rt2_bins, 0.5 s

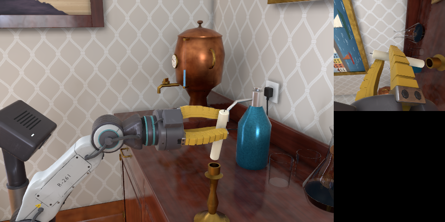R 399 -30 265, 100 -9 -2, -4 -22 -97, 27. Camera 98 -587 486, 29 91 -29, 95 -30 -1

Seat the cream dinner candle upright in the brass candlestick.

0 128 128 123 128 128 128 247
